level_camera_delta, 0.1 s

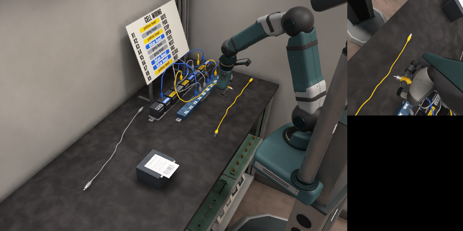R 254 878 1284, 30 77 56, -51 63 -59, 2, tips 18 34 106, 20 57 108, 7 45 63. Base. Camera 1027, 0 63 77, 100 0 0

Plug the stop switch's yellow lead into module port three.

R465493495521509521499t503516491i502485490m500500500 B500500500
